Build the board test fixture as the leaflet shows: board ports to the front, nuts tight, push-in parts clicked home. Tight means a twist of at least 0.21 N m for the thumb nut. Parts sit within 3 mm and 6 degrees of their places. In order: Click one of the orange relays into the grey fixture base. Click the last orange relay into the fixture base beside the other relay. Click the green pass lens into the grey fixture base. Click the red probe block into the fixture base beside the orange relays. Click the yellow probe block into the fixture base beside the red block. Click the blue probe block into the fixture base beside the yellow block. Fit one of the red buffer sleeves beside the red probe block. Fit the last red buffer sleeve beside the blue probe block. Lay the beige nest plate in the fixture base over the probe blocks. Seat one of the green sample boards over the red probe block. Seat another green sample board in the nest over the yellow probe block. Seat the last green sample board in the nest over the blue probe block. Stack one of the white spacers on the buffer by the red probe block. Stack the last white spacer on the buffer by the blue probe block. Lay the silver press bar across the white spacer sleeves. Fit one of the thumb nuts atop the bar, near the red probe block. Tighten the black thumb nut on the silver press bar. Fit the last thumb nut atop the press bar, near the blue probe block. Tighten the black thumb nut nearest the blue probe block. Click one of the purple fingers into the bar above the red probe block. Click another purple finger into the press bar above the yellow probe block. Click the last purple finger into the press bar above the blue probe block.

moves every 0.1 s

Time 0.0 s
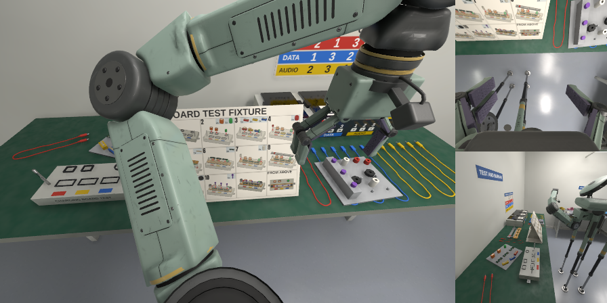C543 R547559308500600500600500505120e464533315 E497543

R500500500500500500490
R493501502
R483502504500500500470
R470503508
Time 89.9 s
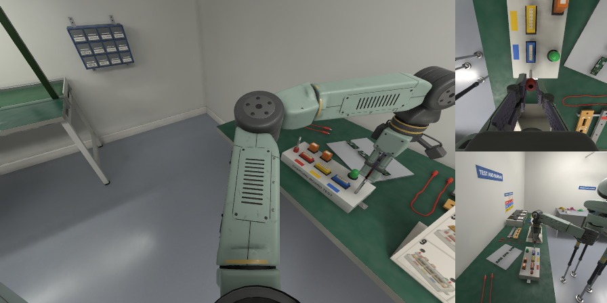C541 R604599338500600499584500555017e515551329 E523541

hold
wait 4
R500504500
R500507500
R500509500
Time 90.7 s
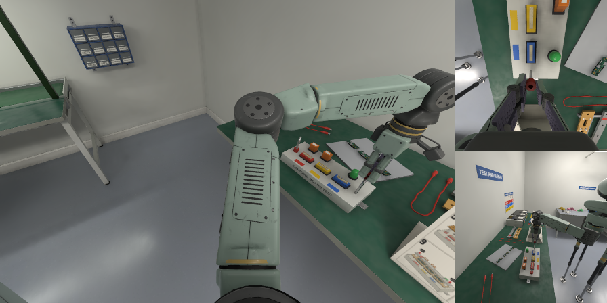C541 R604600338500600499584500555017e515552329 E523541

R500509500
R500515500
R500522501
R500527501
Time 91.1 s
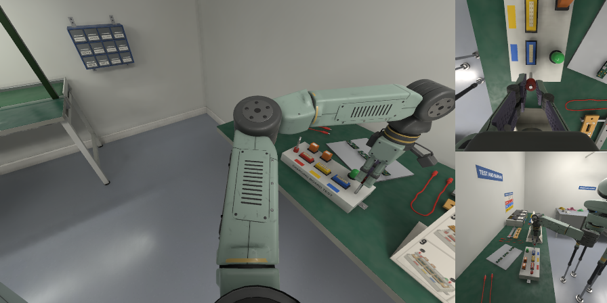C541 R604607338500600499584500555017e514555330 E523541

R500527500
R500525500
R500521500
R500515500
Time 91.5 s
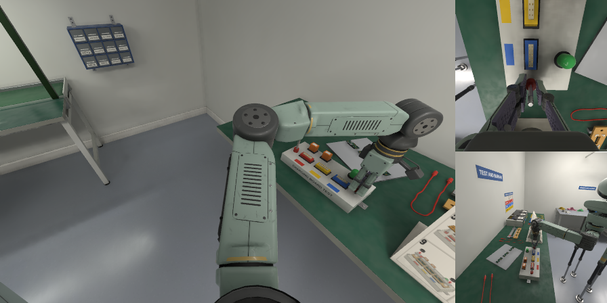C541 R604617338500600499584500555017e514560332 E523541

R500509500
R500504500
hold
hold
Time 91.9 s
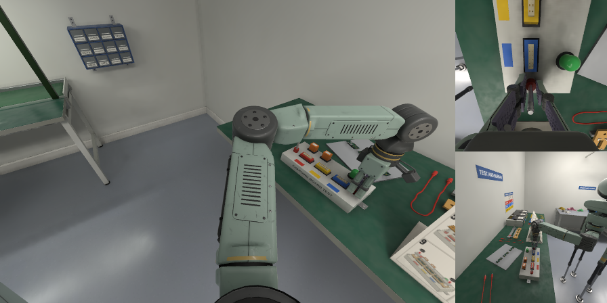C541 R604619338501600499584500555017e514561332 E523541

R500502500500500500510
hold
hold
R500500500
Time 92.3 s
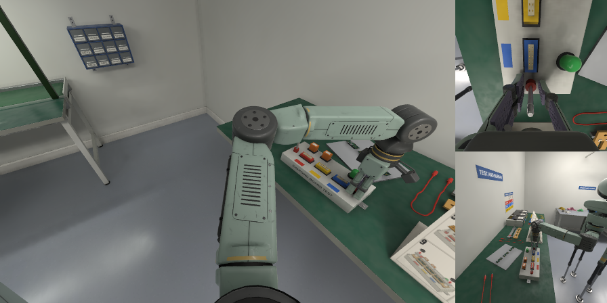C541 R604620338501600500584500555027e514561332 E523541

hold
hold
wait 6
R501490499
R501480500
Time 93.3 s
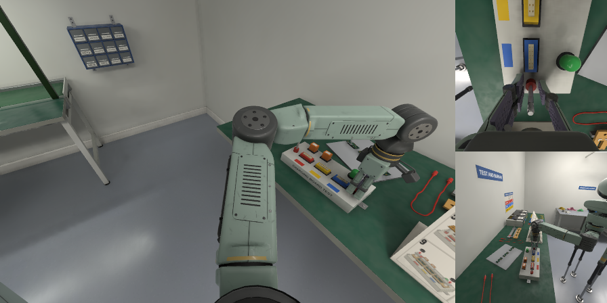C541 R604618338501600499584500555027e514560332 E523541

R500472500
R499471500
R500469500
R501470501500499501521
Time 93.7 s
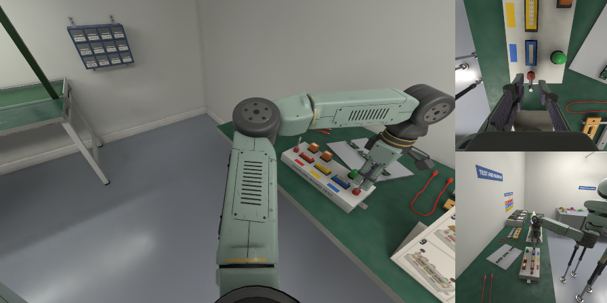C541 R604606338501600500584500555027e514555330 E523541

R503474506500495500500
R504482511500491500535
R504491513500490500500
R504498511500491500500
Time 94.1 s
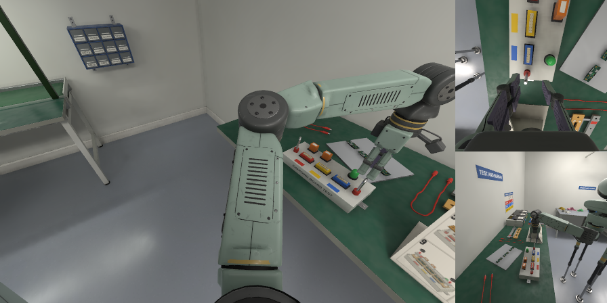C541 R606598342501600499578500563046e517551329 E523541

R502502506
hold
hold
hold
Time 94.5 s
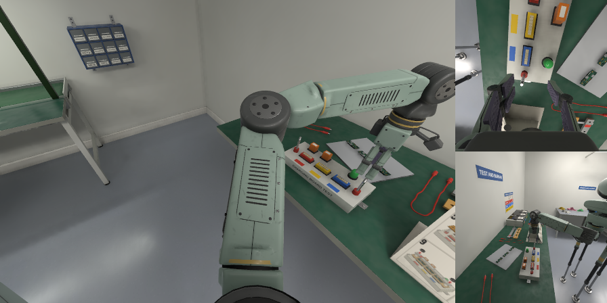C541 R606598344501600499575500566062e518551329 E523541

B503499497
B512498487
B525496474
R502502501500500501500 B539493460
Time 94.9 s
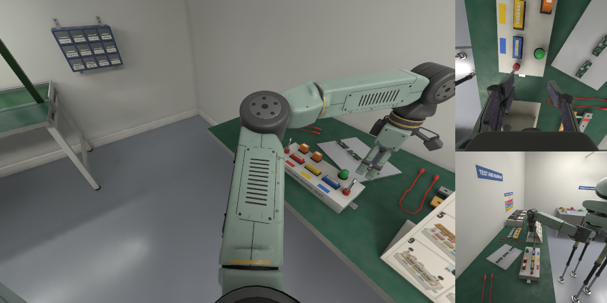C541 R606598344501600500575499566062e515551328 E523541

B549491449
B557489440
B562487434
B563487433
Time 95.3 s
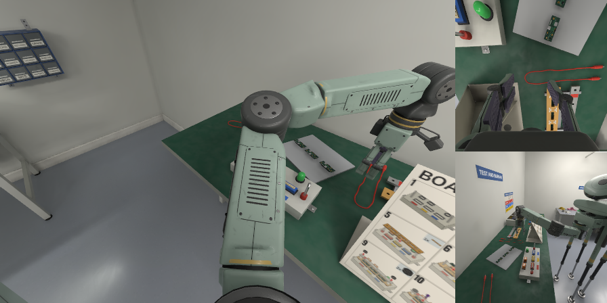C542 R606598344500600500575500566062e513551326 E523541

B562487434
B558488438
B550490446
B541492456
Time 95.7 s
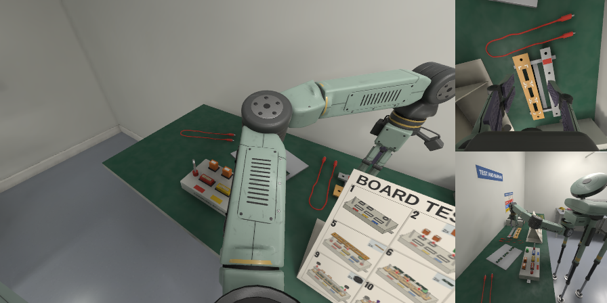C542 R606598343500600500575500566062e514551327 E523541

B530494468
B517497482
hold
hold
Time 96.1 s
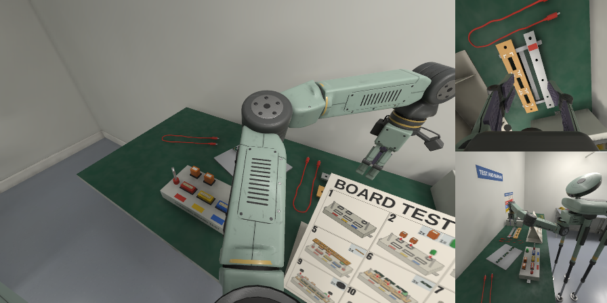C542 R606598344500600500575500566062e518551328 E523541

hold
R500500500
hold
hold
hold
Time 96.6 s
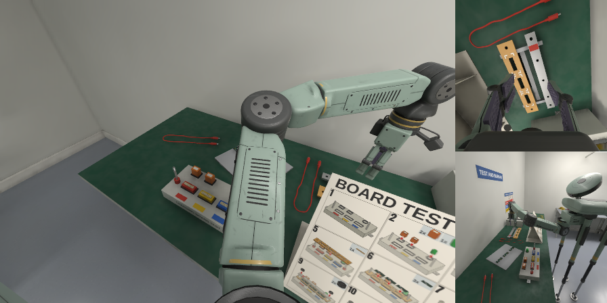C541 R606598344500600500575500566063e518551329 E523541

R501507494500497500500
R501516487500493500500
R501526479500489500500
R502532473500486500500
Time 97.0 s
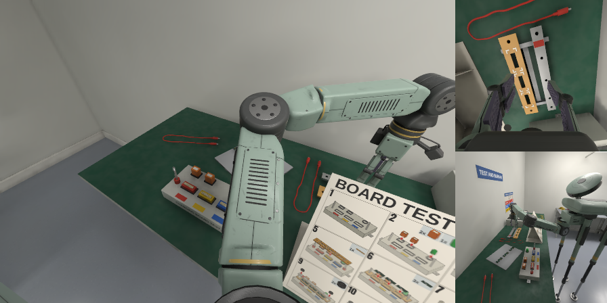C541 R607604339500600500568500573062e517552329 E523541

R503534472500486500500
R502529476500487500500
R501521482500490500500
R501514488499494500500
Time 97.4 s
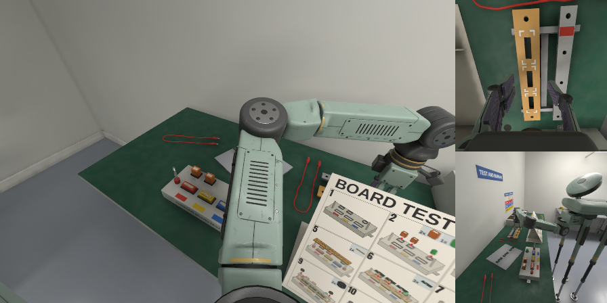C541 R607617328500600500554500584062e517555330 E523541

R501507494
R500502498500499500500
hold
hold
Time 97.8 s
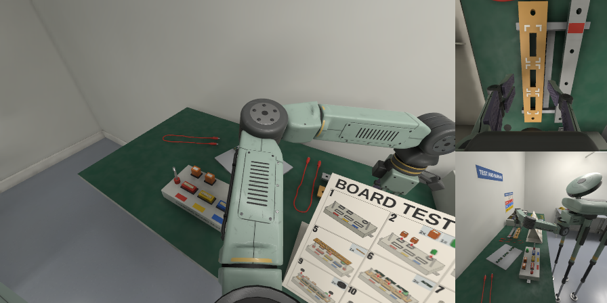C541 R608618327500600500551500586062e517556330 E523541

hold
R501510502500499500500
R502520503500498500500
R502524502
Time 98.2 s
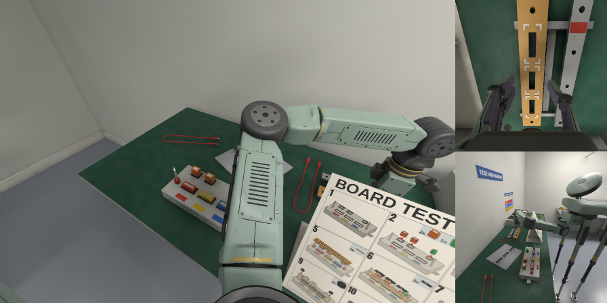C541 R608622327500600500550500587062e518558331 E523541

R501519501500499500500
R500511500
hold
hold
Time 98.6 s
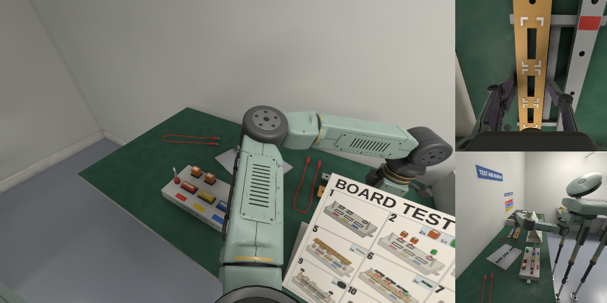C541 R608628328500600500549500587063e518560331 E523541

R500500500500500500460
R500500500500500500460
R500500500500500500460
R500500500500500500460
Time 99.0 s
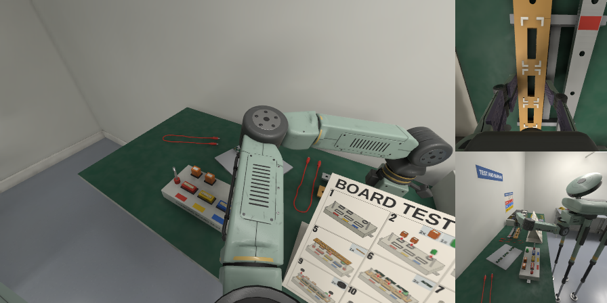C541 R608628328500600500549500587050e518560331 E523541

R500500500500500500460
R500500500500500500490
R500500500500500500490
R500500500500500500490
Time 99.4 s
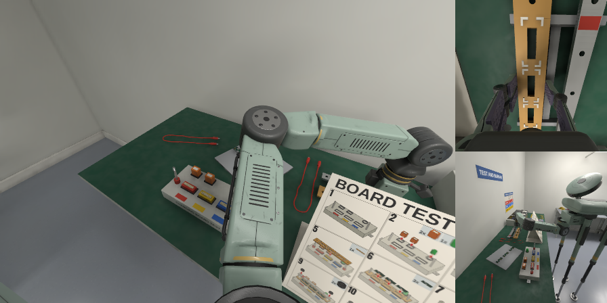C541 R608628328500600500549500587049e518560331 E523541

hold
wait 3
R498488500
R494477500
R480471501
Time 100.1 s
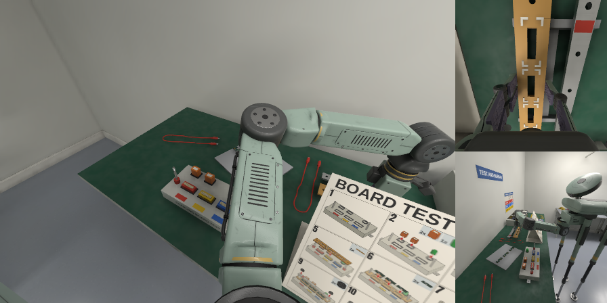C541 R607623327500600500549500587049e517558331 E523541

R465473502
R454476503
R450480503
R446481502
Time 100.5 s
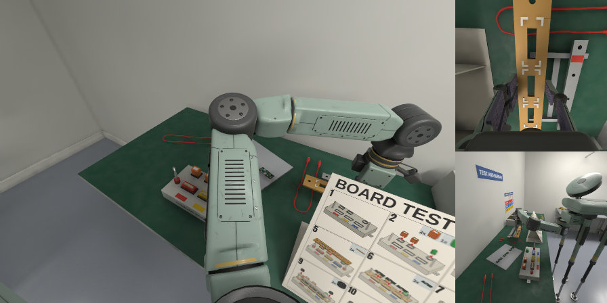C541 R590613329500600501549499587049e499552329 E523541

R446481502499501501500
R446481503
R447482503
R447481503
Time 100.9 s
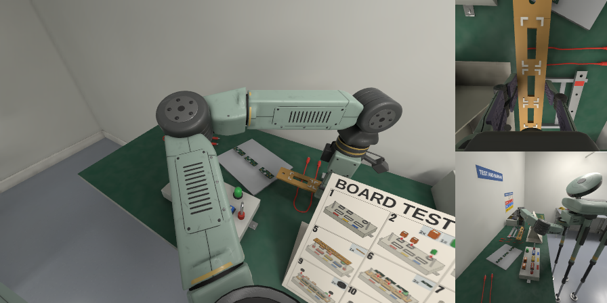C541 R567605330500600500550500587049e477549323 E523541

R447482502
R446484503
R445487503
R444492503
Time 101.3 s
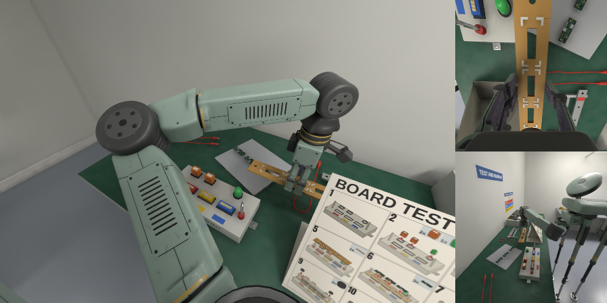C541 R544598331500600500550500587049e457550313 E523541

R444496502500501501500
R443498503
R444498503e462512464
R444499503e465500456
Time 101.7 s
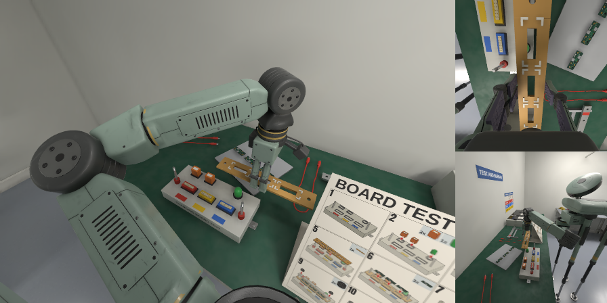C541 R521597332500600500551500586049e439556298 E523541

R444499503e469499454
R443498503e473497452
R443498503500501500500e478496453
R445500502e481502458
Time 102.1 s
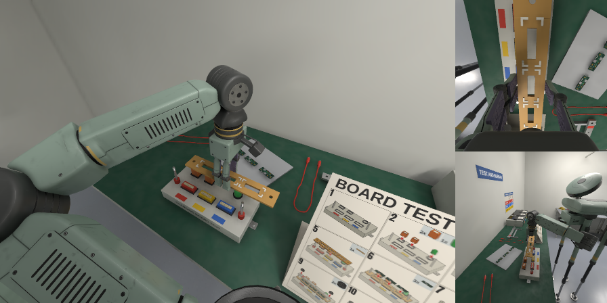C541 R497596333500600500551500586049e427554278 E523541

R453503502e487501465
R469510502e494495475
R484514501e498495486
R495511500
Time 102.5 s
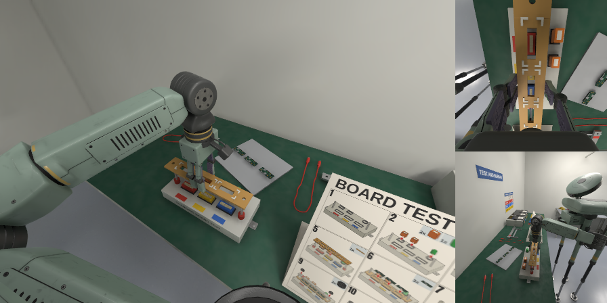C541 R483600333500600500552500586049e423554267 E523541

hold
hold
hold
hold
R501502501
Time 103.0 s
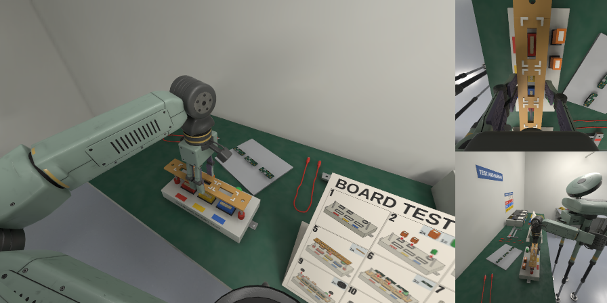C541 R482601333500600500552500586049e423555267 E523541

R501505501500499500500
R500506501
R500505500
hold
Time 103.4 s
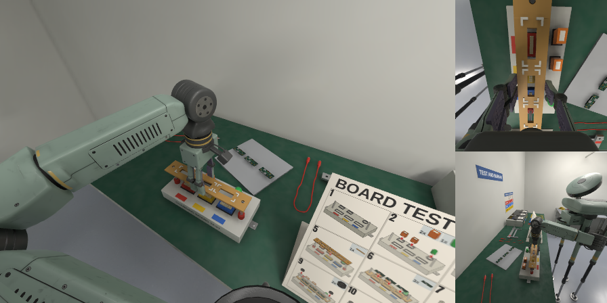C541 R483603333500600500551500586049e423555267 E523541

hold
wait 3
R500503500
R500507500
R500509500
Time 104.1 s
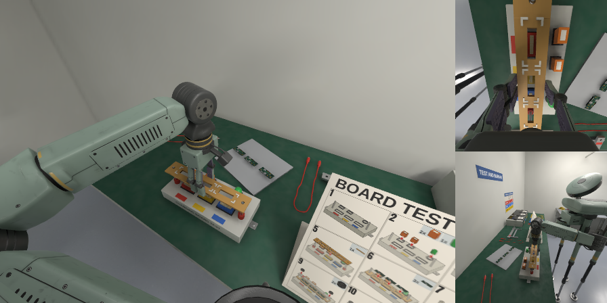C541 R483605333500600500551500586049e422556267 E523541

R500508500
hold
R500503500
hold
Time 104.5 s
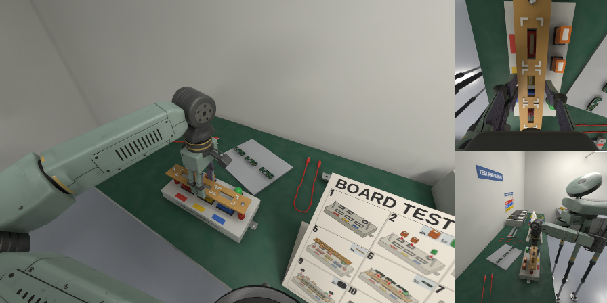C541 R483607333501600500551500586049e422558267 E523541

hold
hold
R501500500
R503500501
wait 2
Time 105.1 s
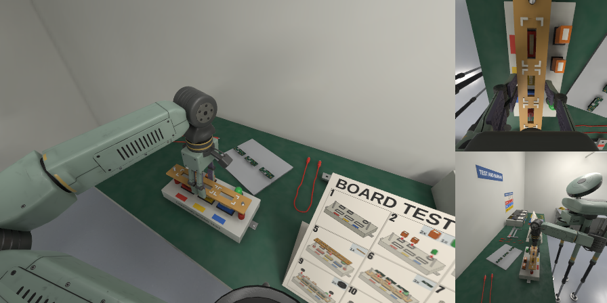C541 R483607334500600499551500586049e422557268 E523541

R501500500
R500500500
R498501499
R497501499
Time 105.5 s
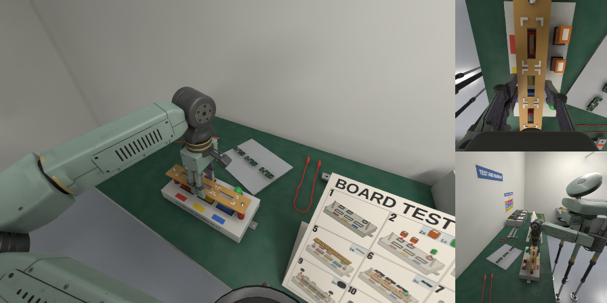C541 R482607333500600500551500586049e422557267 E523541

hold
R500500500
R501500500
R501499500
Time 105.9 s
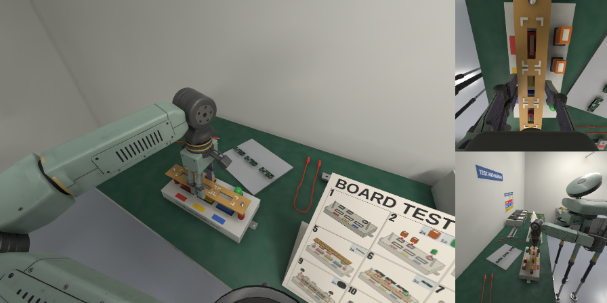C541 R482607333500600500551500586049e422557267 E523541

R501499500
hold
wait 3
R500506500
R500512500
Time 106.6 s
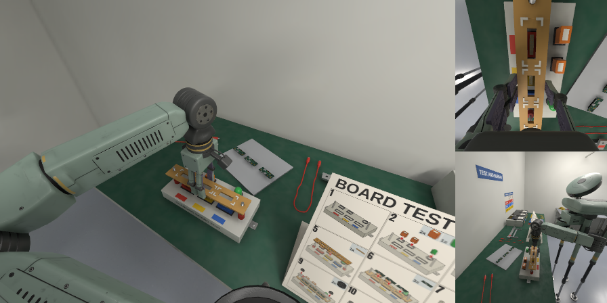C541 R482608334500600500551500586049e422558267 E523541

R500516500
R500517500
R501514500
R500511500
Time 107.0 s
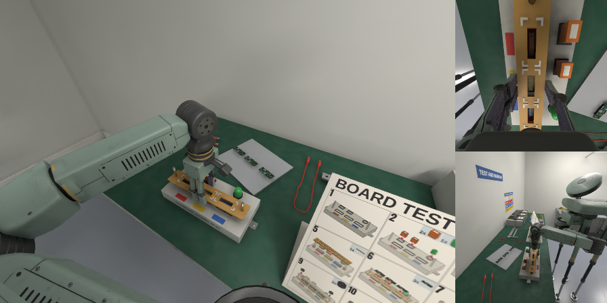C541 R483615333500600500551500586049e421561267 E523541

R500508500
R500506500
hold
hold
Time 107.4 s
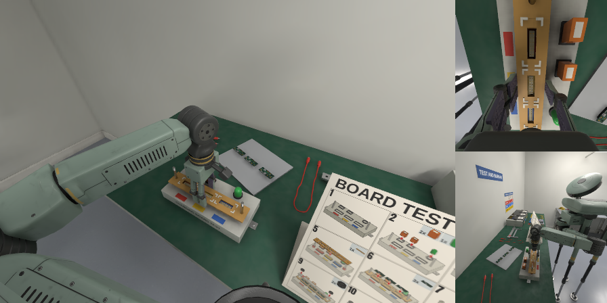C541 R482617334499600501551500586049e421562268 E523541

hold
R500501500499500499510
R500501500499500499508
hold
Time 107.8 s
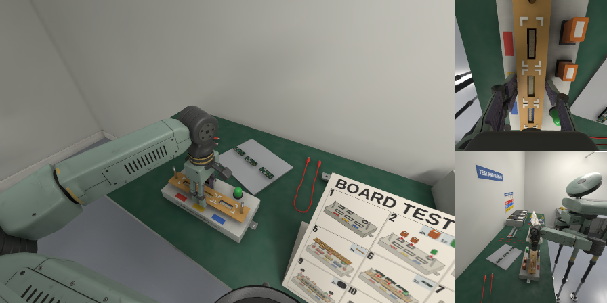C541 R482617333499600500551500586057e421562268 E523541

hold
hold
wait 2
R500490500
R501480502500500500492
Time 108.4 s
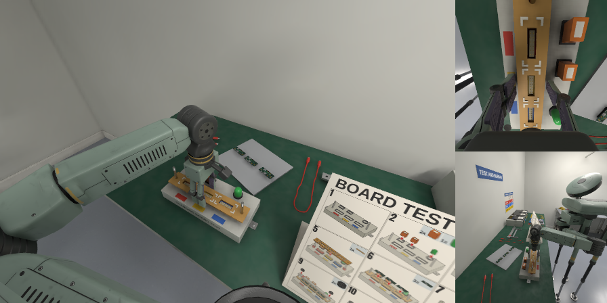C541 R483616333500600500551500586057e421562267 E523541

R507476509500502500500
R516478518499504499476
R525487528498506499500
R531496535498508499473
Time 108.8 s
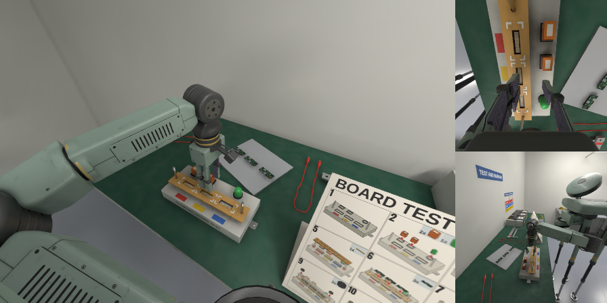C541 R488607340501600499555501583038e425557277 E523541

R534502539498509498500
R533504539499509498486
R533507539500509498500
R533511538500508499500
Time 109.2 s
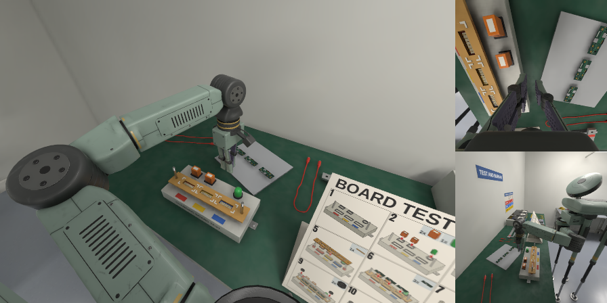C541 R503609357503600495566502575015e437559297 E523541

R533514538501508499500
R532515538502509500500
R529514534502508500500
R527513531501508499500
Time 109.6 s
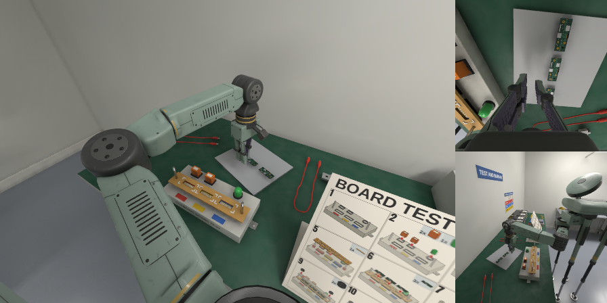C541 R516614372503600495575501567015e450562312 E523541

R520511525501506499500
R512507516501503500500
R506504508
R502501503501501500500
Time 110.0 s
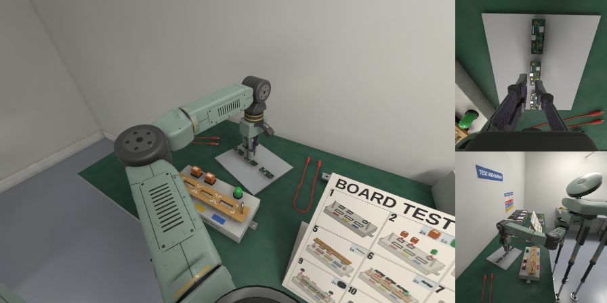C541 R522617380503600495578501562015e458564318 E523541

hold
hold
hold
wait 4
R499500499
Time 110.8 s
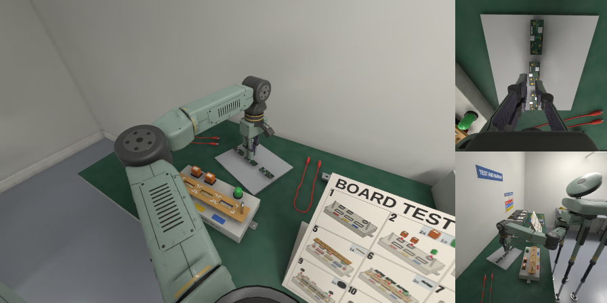C541 R522617380503600496579500562015e457564318 E523541

hold
hold
hold
R500511500
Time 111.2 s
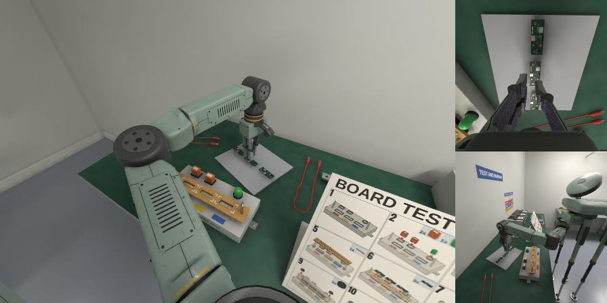C541 R522617380503600496579500562015e457564318 E523541

R500520500
R500523500500501500500
R499519500
R499512499
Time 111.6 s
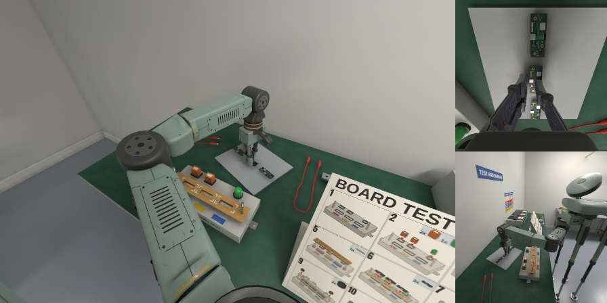C541 R522626380503600496579500561015e456568318 E523541

hold
hold
R500502500500500500485
hold
